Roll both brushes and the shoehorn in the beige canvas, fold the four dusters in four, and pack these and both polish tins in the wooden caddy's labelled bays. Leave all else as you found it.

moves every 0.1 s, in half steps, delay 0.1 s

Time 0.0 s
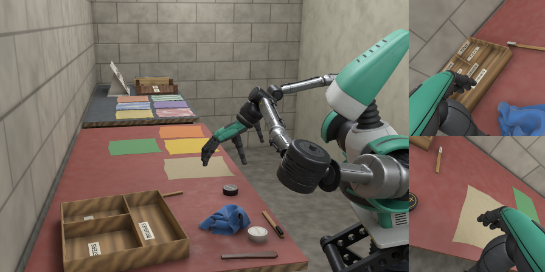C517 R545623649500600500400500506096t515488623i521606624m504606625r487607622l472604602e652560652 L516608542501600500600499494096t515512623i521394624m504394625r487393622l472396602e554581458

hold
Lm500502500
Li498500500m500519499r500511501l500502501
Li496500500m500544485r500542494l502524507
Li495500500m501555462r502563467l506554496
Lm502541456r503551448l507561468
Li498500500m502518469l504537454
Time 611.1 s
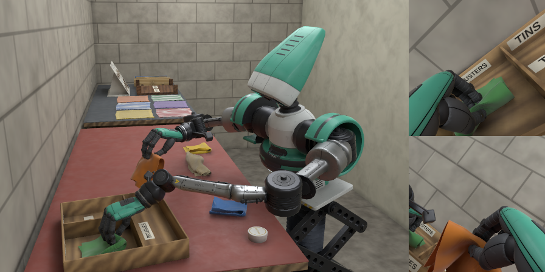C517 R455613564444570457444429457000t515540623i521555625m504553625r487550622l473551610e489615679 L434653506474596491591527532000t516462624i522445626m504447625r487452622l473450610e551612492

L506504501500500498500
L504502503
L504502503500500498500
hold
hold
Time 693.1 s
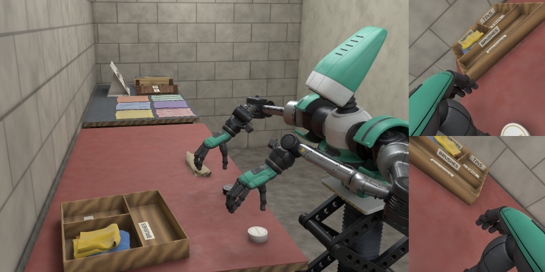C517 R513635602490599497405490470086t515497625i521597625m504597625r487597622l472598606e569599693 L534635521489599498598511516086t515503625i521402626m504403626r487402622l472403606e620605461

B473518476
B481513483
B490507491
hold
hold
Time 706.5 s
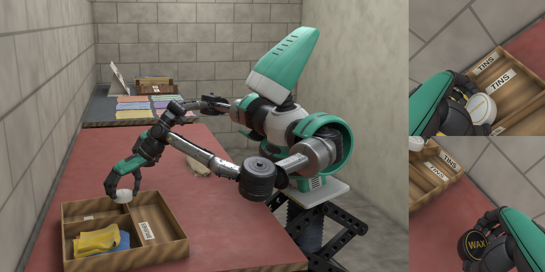C517 R446633614490599495410489458053t514514624i521582625m504582626r487577622l472579609e507598705 L433634543490600497596510526053t515485624i521418625m504417626r488424622l472421609e532605504

L445502528500496502500
L454500523
L463502519500498502500
L472504515500498502500
L477508512
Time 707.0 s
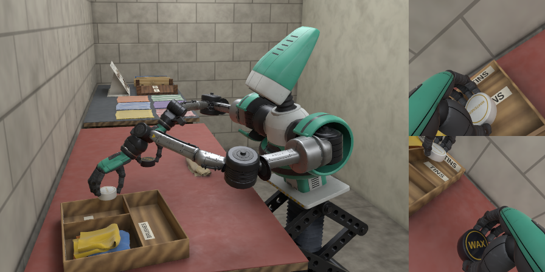C517 R446633614490599495410489458053t514514624i521582625m504582626r487577622l472579609e507598705 L422635549490599497595510528053t515485624i521418625m504417626r488424622l472421609e525603517

L478512510500498500500
L480514510
L484516509
L489516506
L491512504500498502500
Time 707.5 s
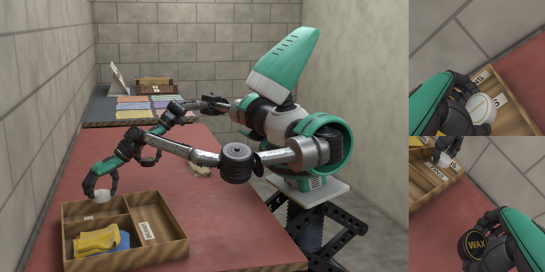C517 R446633614490599495410489458053t514514624i521582625m504582626r487577622l472579609e507598705 L417639552491600497595510529053t515485624i521418625m504417626r488424622l472421609e523603524

L493506503
L498502502
hold
hold
L500502500
L500508502
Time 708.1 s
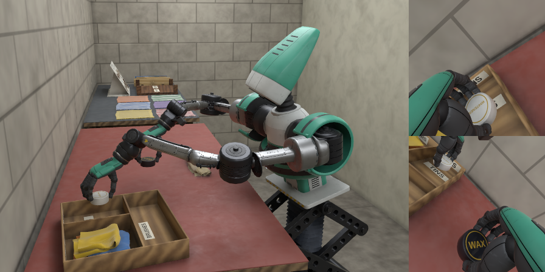C517 R447633614490599495410489458053t514514624i521582625m504582626r487577622l472579609e507598705 L416640552490599497595511530053t515485624i521418625m504417626r488424622l472421609e522604526

L501514506
L501518506
Rm501491497 L501520506t502480496i499512499
L501520504
L502520502
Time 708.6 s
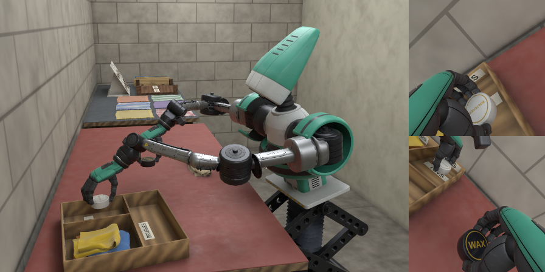C517 R446633614490599495410489458053t514514624i521582625m504582625r487577622l472579609e507598705 L415645554490599497595511530053t515485624i521418625m504417626r488424622l472421609e522606527

L502522502
L502524500
L500524500
L500522500
L502520500
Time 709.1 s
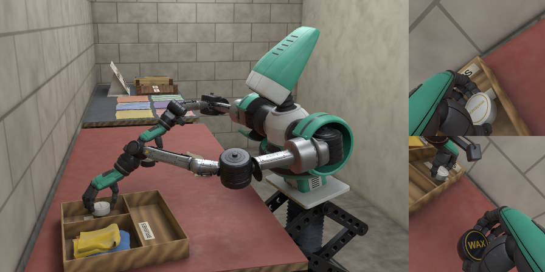C517 R446633614490599495410489458053t514514624i521582625m504582625r487577622l472579609e507598705 L415652554490599497595511530053t516485624i521417625m504417626r488424622l472421609e523609527

L502516500e500498500
L500510500e498492500
hold
hold
hold
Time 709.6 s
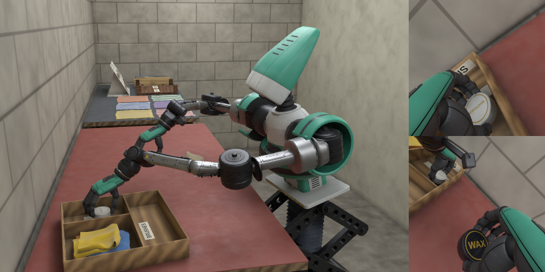C517 R447633614490599495410489458053t514514624i521582625m504582625r487577622l472579609e507598705 L416655554490599497595511530053t516485624i521417625m504417626r488424622l472421609e523609527

hold
hold
L500502500t500480497
L500504500
L502504500
L502502500
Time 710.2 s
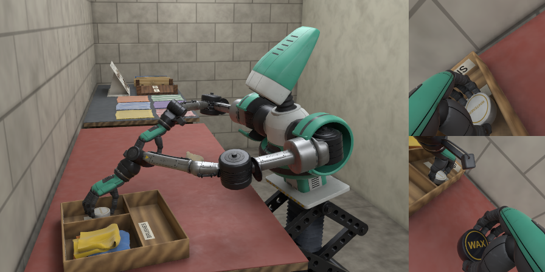C517 R446633614490599495410489458053t514514624i521582625m504582625r487577622l472579609e507598705 L415656554490599497595511530053t515485624i521418625m504417626r488424622l472421609e523609527

L500502500
L500504500
L502504500e498494498
L502504500
L500498500e500504502
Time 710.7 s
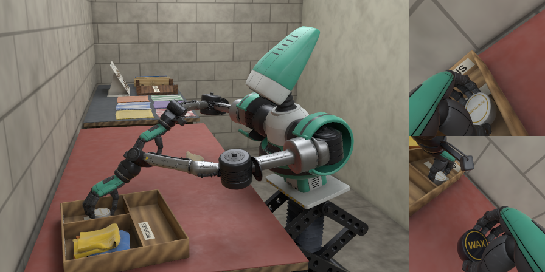C517 R447633614490599495410489458053t514514624i521582625m504582625r487577622l472579609e507598705 L416657554489599496595511530053t515485624i521418625m504417626r488424622l472421609e523609527

hold
hold
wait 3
L502500500t500488499i499507500m500505499
Lt500498500i500501500m500501500
Lt500501500i500499500m500499500r500499500l500499500
